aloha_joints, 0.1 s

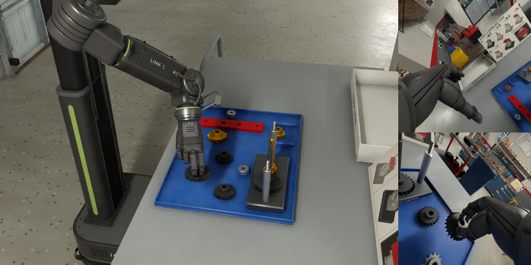R joints 74 70 -117 100 36 -71 130, 427 -481 94, 1 -4 -100, 29 -96 4, 17, tips 13 26 103, 20 56 105, 4 55 104, -8 35 48, -18 34 43. L joints 135 0 -113 88 -80 68 -95, 500 -102 486, 0 0 -100, -100 0 0, 81, tips 13 10 103, 18 -89 104, 3 -90 105, -11 -90 102, -24 -88 86. Torso joints 887. Base. Camera 644 -1302 797, -20 79 -58, 98 22 -4
[2.357, -0.007, -1.966, 1.534, -1.404, 1.185, -1.662, 1.00, 0.013, 0.010, 0.103, 0.018, -0.089, 0.104, 0.003, -0.090, 0.105, -0.011, -0.090, 0.102, -0.024, -0.088, 0.086, 1.298, 1.229, -2.040, 1.745, 0.621, -1.236, 2.261, 0.21, 0.013, 0.026, 0.103, 0.020, 0.056, 0.105, 0.004, 0.055, 0.104, -0.008, 0.035, 0.048, -0.018, 0.034, 0.043, 0.887, 0.000, 0.000, 0.000]

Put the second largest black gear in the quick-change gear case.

[2.358, -0.006, -1.965, 1.536, -1.404, 1.185, -1.660, 1.00, 0.013, 0.010, 0.103, 0.018, -0.089, 0.104, 0.003, -0.090, 0.105, -0.011, -0.090, 0.102, -0.024, -0.088, 0.086, 1.380, 1.153, -1.960, 1.671, 0.753, -1.334, 2.154, 0.03, 0.014, 0.040, 0.099, 0.019, 0.049, 0.103, 0.005, 0.047, 0.102, -0.009, 0.035, 0.048, -0.017, 0.034, 0.043, 0.887, 0.000, 0.000, 0.000]
